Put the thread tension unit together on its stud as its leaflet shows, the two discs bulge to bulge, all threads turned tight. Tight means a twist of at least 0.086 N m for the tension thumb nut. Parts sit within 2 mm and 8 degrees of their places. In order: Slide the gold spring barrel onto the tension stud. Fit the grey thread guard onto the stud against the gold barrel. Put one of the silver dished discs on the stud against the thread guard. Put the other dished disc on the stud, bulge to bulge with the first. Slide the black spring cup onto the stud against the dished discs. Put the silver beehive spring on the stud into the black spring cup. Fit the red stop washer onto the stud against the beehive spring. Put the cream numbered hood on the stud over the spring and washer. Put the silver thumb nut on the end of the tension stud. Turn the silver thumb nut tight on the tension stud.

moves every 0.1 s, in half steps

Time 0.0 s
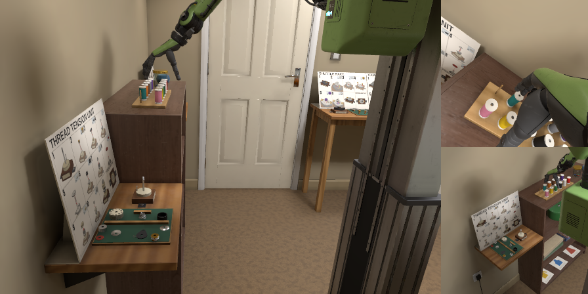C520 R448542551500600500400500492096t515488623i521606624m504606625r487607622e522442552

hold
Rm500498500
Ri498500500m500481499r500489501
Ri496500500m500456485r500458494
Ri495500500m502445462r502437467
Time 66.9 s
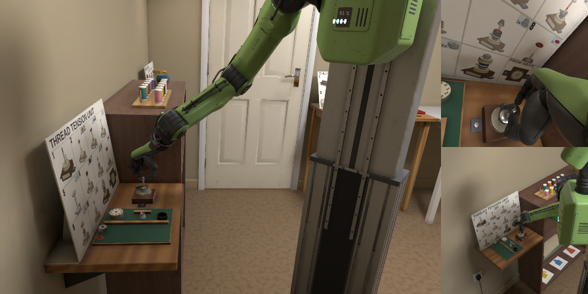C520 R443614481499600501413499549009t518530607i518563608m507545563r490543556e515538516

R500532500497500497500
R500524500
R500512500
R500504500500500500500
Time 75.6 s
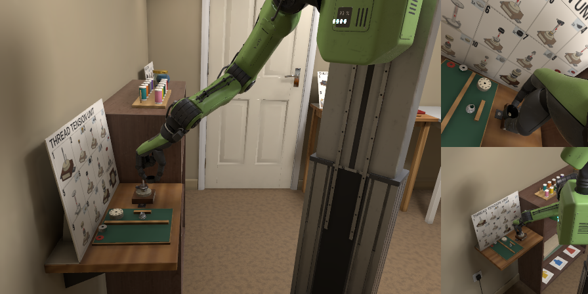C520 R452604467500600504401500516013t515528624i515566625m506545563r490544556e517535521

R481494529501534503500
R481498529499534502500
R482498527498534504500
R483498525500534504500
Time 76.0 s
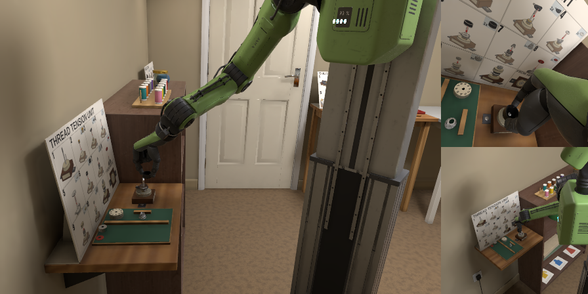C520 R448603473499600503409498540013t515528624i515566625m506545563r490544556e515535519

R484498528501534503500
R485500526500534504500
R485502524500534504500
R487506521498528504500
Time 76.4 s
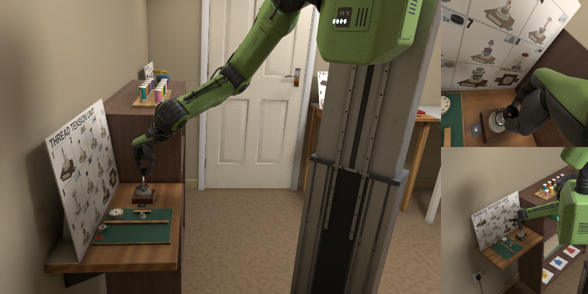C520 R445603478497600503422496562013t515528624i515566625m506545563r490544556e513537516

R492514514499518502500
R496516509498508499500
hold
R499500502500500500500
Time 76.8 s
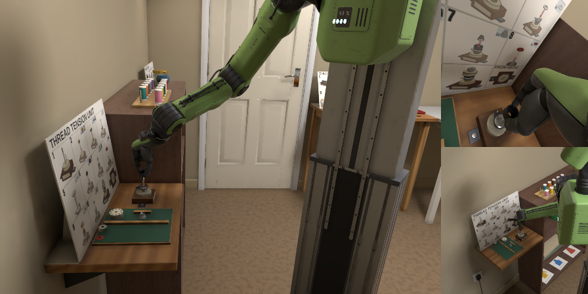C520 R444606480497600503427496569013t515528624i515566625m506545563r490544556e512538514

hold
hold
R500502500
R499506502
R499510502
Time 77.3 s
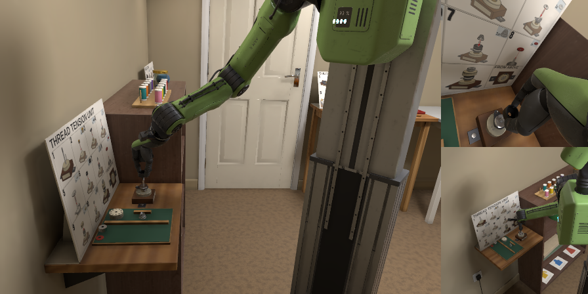C520 R443606480497600503427496569013t515528624i515566625m506545563r490544556e512538514

R500510500498500499500
R501510498
R502512501
hold
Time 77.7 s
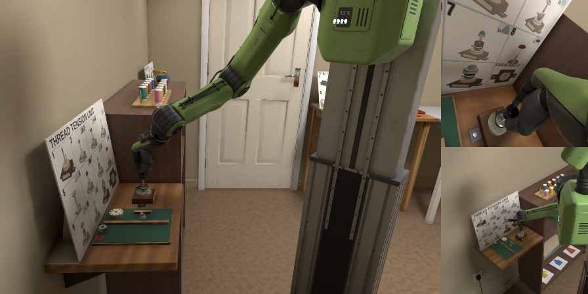C520 R444608480497600502427497569013t515528624i515567625m506545563r490544556e513538513

hold
hold
R500514500499500497500
R499530502497500497500
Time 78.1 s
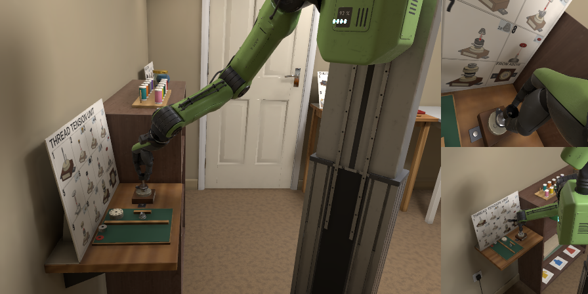C520 R444610480498600501427498569013t515528624i515567625m506545563r490544556e513539513

R497530501497500497500
R497520501
R500510500
hold
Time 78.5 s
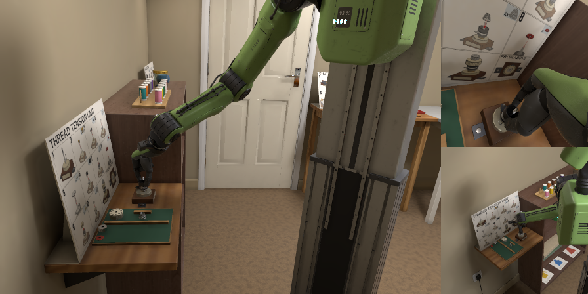C520 R443615480500600500427500569013t515528624i515566625m506545563r490544556e514541511

hold
hold
R500500500500500500500t500506499i501493499
Rt500501500i500499500
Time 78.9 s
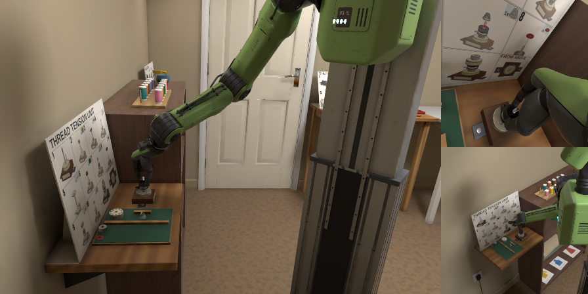C520 R443615480500600500427500569013t515527624i515566625m506545563r490544556e514541511

Rt500499500i500501500
Rt500498500i500503500
Rt500497500i500504500
Rt500495500i500505500m500499502r500499502
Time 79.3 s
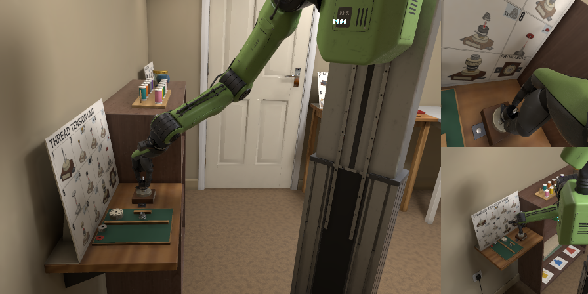C520 R443615480500600500427500569017t515525624i515569626m506545563r490544556e514541511

Ri500503500m500499506r500498506
Rr500497506
Rm500500506r500498507
Rm500500506
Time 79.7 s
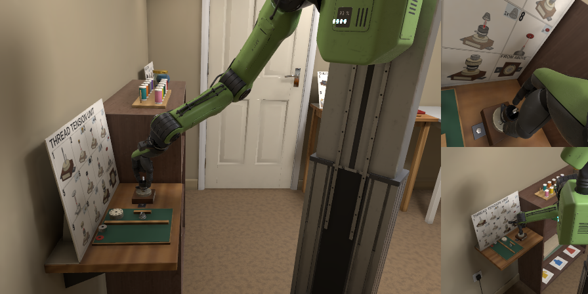C520 R443615480500600500427500569022t515521624i515572626m506544569r490540562e514541511

R500500500r500500503
Rr500500502
Rm500500501
hold
hold
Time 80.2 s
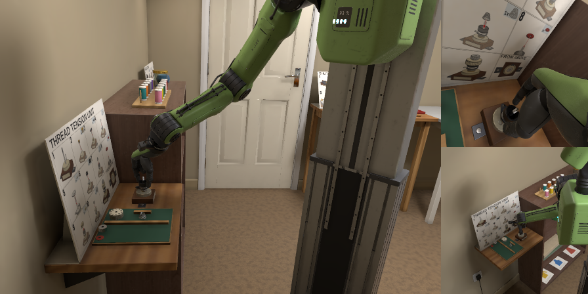C520 R443615480500600500427500569022t515521624i515573626m506543574r490540566e514541511

R500478500501502503500t500505500i500494500
R501456498505500504500
R502444496507498505500t500505500i500494500
R503446493507494505500i500496499
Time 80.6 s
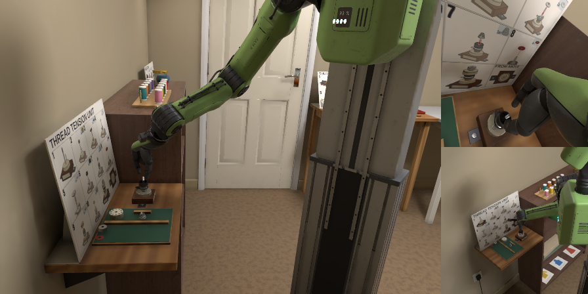C520 R443606480497600503427496568014t515526624i515567626m506543574r490540566e512538514

R504464484504484502500t501508499i501491498m500500499r500500499
R505482474501474498500t500501499i500498499m500500501r500500499
R505496467500468496500t500505499i500496499m500500499
R507502468500466496500t499498501i499504501m500500501r500500501
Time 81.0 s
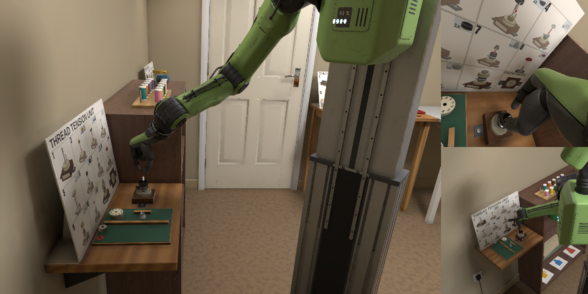C520 R444602475498600504415496553007t515530624i516561624m507543573r490540565e512536516

R508506466500466496500
R508506466500466496500
R507508464499466497500t500499500
R508512462499464497500i500501500
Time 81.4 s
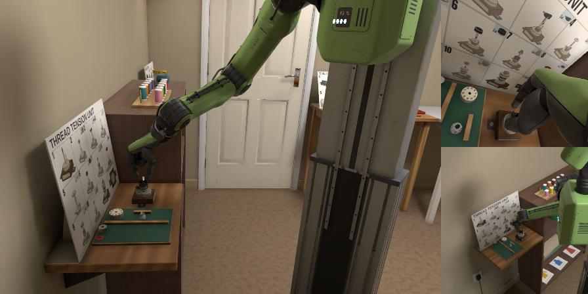C520 R446604468499600503404498529011t515528625i515565625m507543574r490540566e514537516

R508516460499464497500
R508522460498466499500
R509528458496466498500
R510532456498466499500
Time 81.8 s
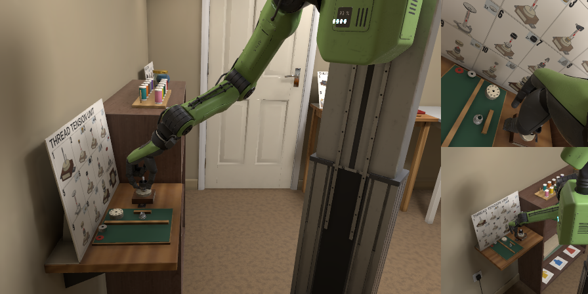C520 R447609459500600502400500504011t515528625i515565625m507543574r490540566e517540514

R511534455497468501500
R510532456497470501500
R508524466499476502500
R505516478499484502500
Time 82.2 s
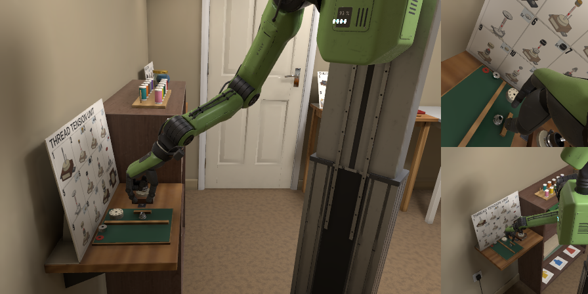C520 R449615451499600501401499484012t515528625i515565625m507543574r490540566e521545509

R502508490
hold
hold
hold
R500518500498498499500
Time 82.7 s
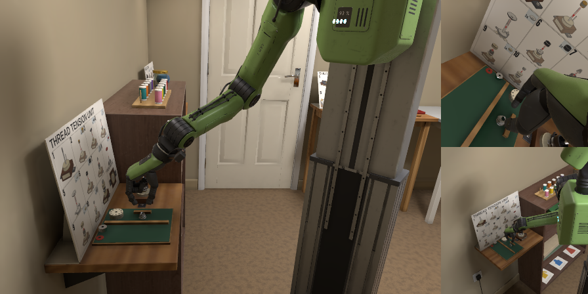C520 R449615450499600501402499482012t515528625i515565625m507543574r490540566e521546508

R500532500
R501532498499500497500
R501524498
R500522500
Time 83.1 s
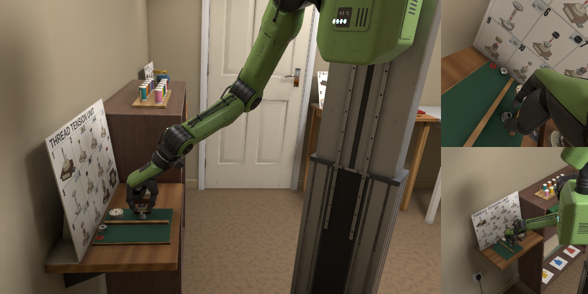C520 R449621450500600500402500482012t515528625i515565625m507543574r490540566e522547505

R500520500498500499500
R500512500
R500504500500500500500
hold
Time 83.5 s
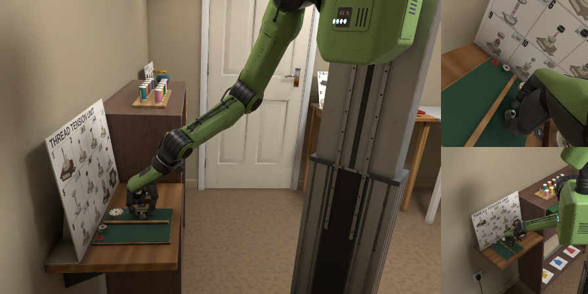C520 R449624450501600499402500482012t515528625i515565625m507543574r490540566e522548503

R500498500
Rt500505500i500496500
Rt500506500
Rt500506500i500495500
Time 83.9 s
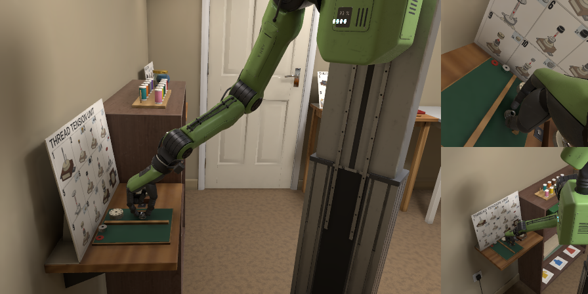C520 R449624450500600499402500482005t515532625i515562625m507543574r490540566e522548503

R500500500t500505500i500495500
Rt500505500i500495500
Rt500501500i500499500
Rt501505498i501495498m500500498r500500498
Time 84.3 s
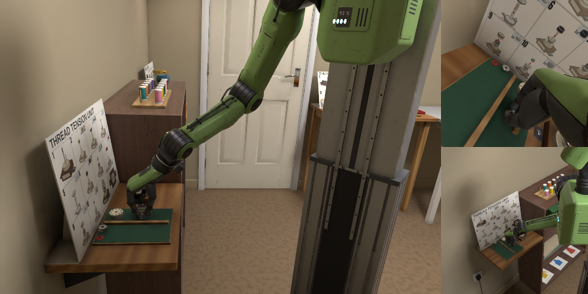C520 R449624450500600499402500482002t515534625i515560626m507543574r490540566e522548503

Rm500500497r500500497
Rt501507498i501493498m500500497
Ri501494499m500500497r500500497
Rm500500497r500500497
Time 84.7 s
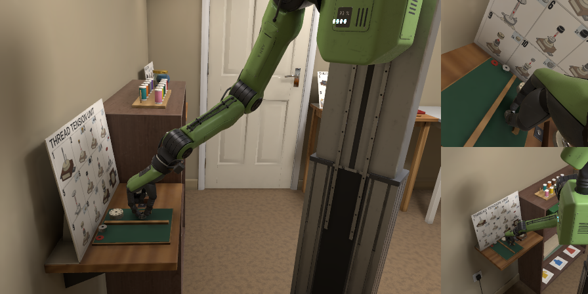C520 R449624450500600499402500482001t515535624i516559626m507544570r490540562e522548503

Rm500500497
hold
Rm500500498r500501499
hold
Rt501508498i501493498r500501499
Rm500500499r500501499
R500500500i501492498m500500498r500501498
R500494500i501492497
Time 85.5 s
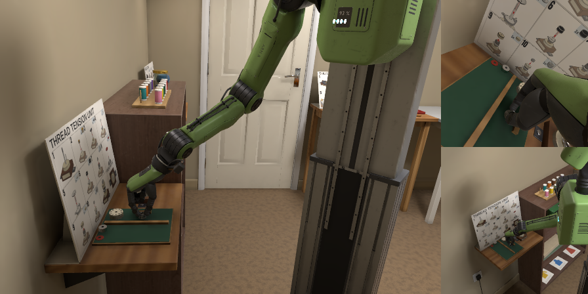C520 R449624450500600499402500482001t515536625i516558626m507544566r490542559e522548503

R500484500m500501498
R500474500501500503500
R500468500
R501478498t500503499i500499500
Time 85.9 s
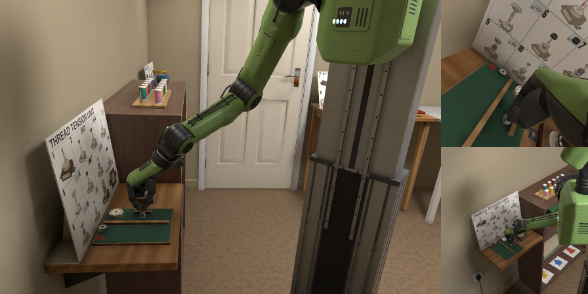C520 R449619450499600500402499482000t516541623i517553624m507545565r490542558e522547506

Rt499499501i499503502m499499510r500498508
Rt499501501i500500502
R500500500t499502501i500498501
R500496500t500494500i500503500m500500502
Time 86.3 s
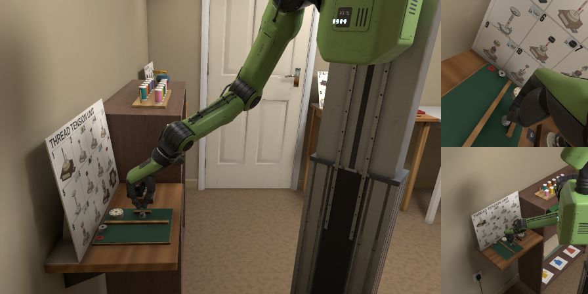C520 R449618450499600500402499482000t515541624i516554626m506544574r490540566e522546506

R501476503500506500500t500487500i498514500
R501452503503514499500i498513500
R499430502503520499500i499507500
R499416502502524501500
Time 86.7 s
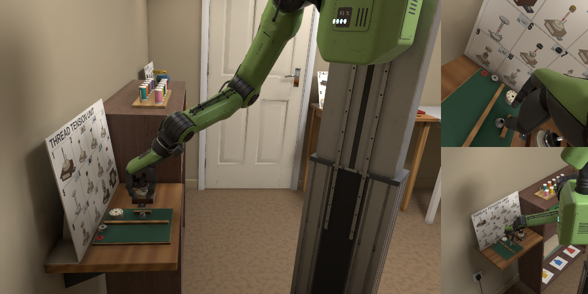C520 R449609450499600501400499491011t515529624i515566626m506544574r490540566e520544509

R499412502501528503500
R501418503501528503500
R501434503501522503500
R499456502499516502500
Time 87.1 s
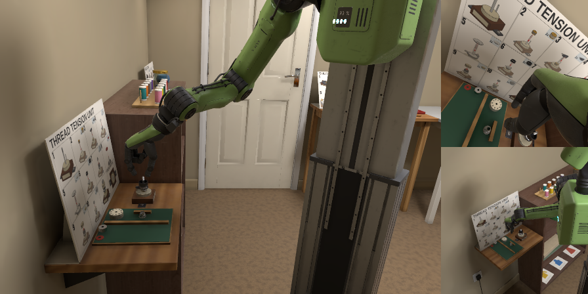C520 R449592451498600502400497509011t515528624i515565626m506544574r490540566e515540512

R500478500499508502500
R500492500
hold
hold
hold
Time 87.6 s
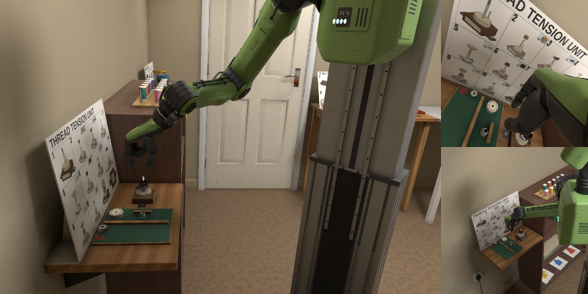C520 R449589451497600501401497513011t515528624i515565626m506544574r490540566e514540512

R501508498e501510498
R501522498e501524498
R500538500e501538498
R500550500e502546496
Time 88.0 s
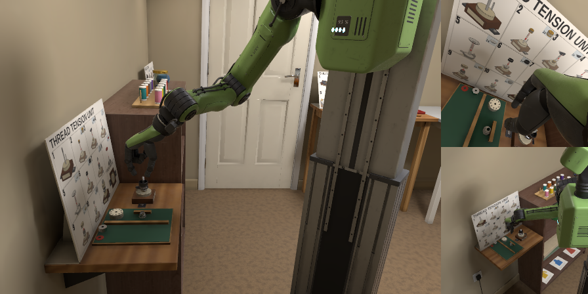C520 R449595451497600501401497513011t515528624i515565626m506544574r490540566e514544512

R500556500e503548497
R501554498e503548497
R501550498e501548498
R501544498e501546498
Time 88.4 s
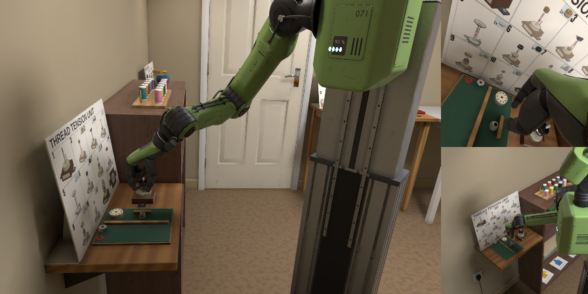C520 R449606451498600501401497513011t515528624i515565626m506544574r490540566e514555512

R501544498e500546500
R500544500e500544500
R500538500e497544501
R503524499e497532501
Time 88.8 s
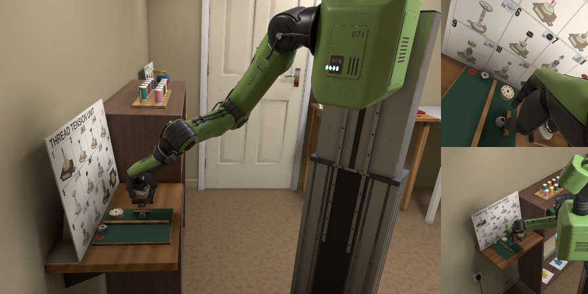C520 R449615451497600501401497513011t515528624i515565626m506544574r490540566e514564512

hold
R500500500
hold
hold
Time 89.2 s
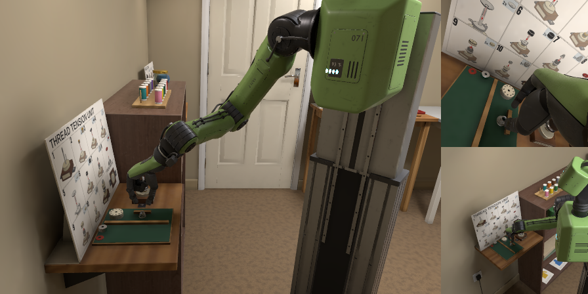C520 R449615451497600501401497513011t515528624i515565626m506544574r490540566e513566512

R499518502499500497500
R498532504500500496500
R498534504500500496500
R498526499499500497500
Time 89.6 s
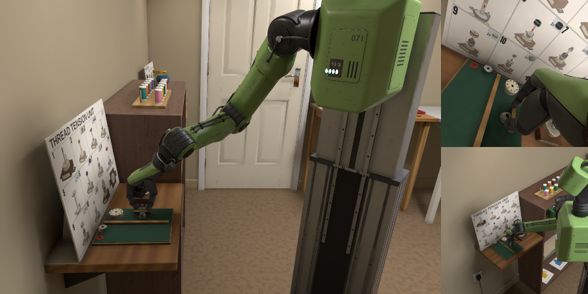C520 R449621452499600501401499513011t515528624i515565626m506544574r490540566e515567511

R500522500499500497500
R500518500
R500512500498500499500
R500504500
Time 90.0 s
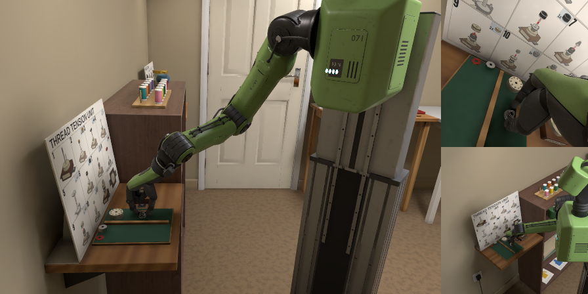C520 R449624451501600500401500513011t515528624i515565626m506544574r490540566e516569509

hold
hold
Rt500505500i501494500
Rt500506500
Ri501493500
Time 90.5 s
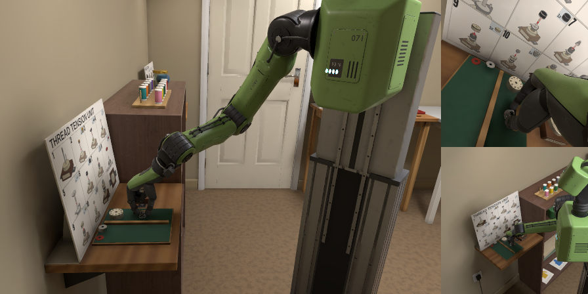C520 R449624451500600500401500513004t515532624i516560626m506544574r490540566e516569510

Rt500505500i500493500
Rt500505500i500495500
Rt500503499i500495498
Rt500505498i501494497m500500497r500500497
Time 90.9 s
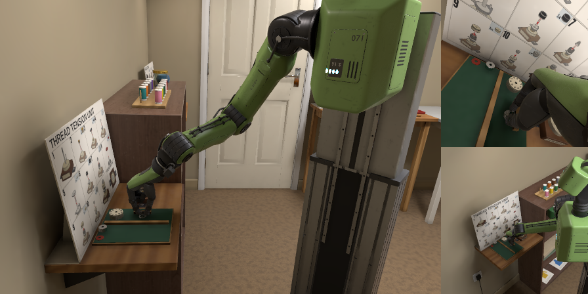C520 R449624451500600500401500513002t515533625i516557626m506544574r490540566e516568510

hold
Rt501508498i501493498m500500497r500500497
Rm500500497r500500497
hold
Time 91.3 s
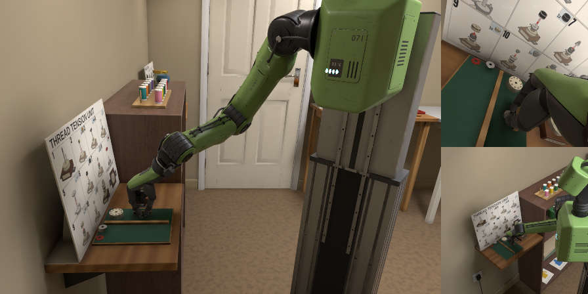C520 R449624451500600500401500513001t515534625i516557626m506544570r490540562e516568510

Rm500500497r500501498
hold
Rt501509498i501492498m500500498r500501499
Rm500500498r500501498
R500500500i502491497m500500498
R500494500m500500498
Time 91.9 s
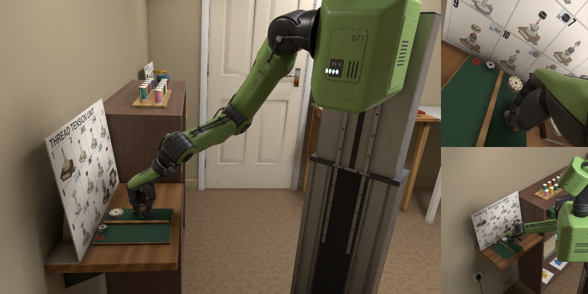C520 R449624451500600500401500513001t515534625i516557626m506544567r490542559e516568510

R500484500502500501500r500500499
R500474500501500503500
R500468500501500503500
R500478500501500503500
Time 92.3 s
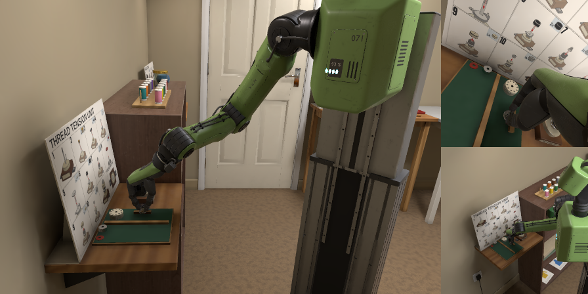C520 R449619452498600501401498513001t515534625i517556626m506544565r490542558e515567511

hold
hold
R501498498
R501490498e501492498
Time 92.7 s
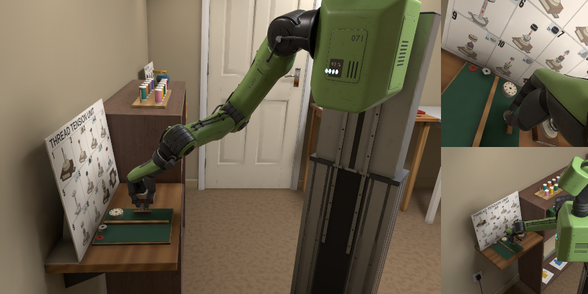C520 R449618451498600501401498513001t515534625i517556626m506544565r490542558e514567511

R500478500e501478498
R500462500e500464500
R500450500e497456501
R500444500e497452501
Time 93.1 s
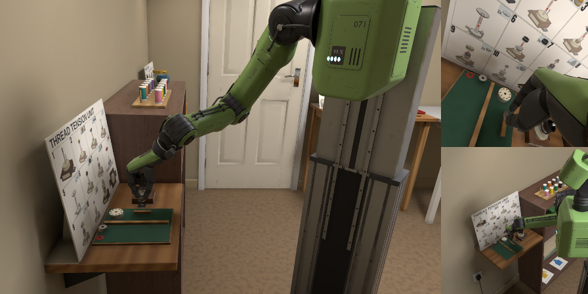C520 R449609451498600501401498513001t515534625i517556626m506544565r490542558e514560511

R500448500e497454501
R499452502e498454499
R499452502e500454500
R500454500t502510497i500492498m500501499e500456500
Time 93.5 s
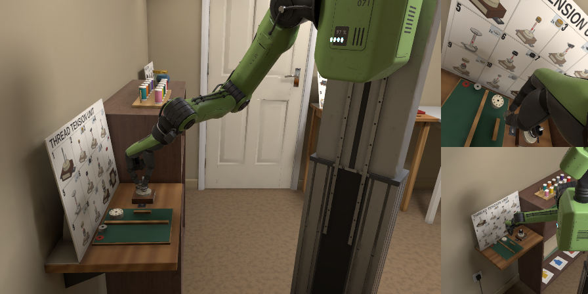C520 R449600451497600501401497513001t515534625i517556626m506544565r490542558e514550511

R502458501e501456498
R500468500e503460497
R500482500e503476497
hold
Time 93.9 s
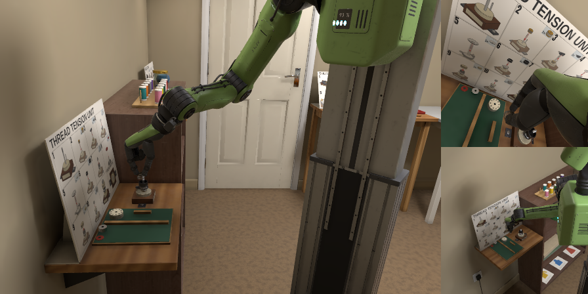C520 R449593451498600501401498513001t516535625i516557627m506545564r490542558e514541511

hold
hold
hold
R497504516500510500500
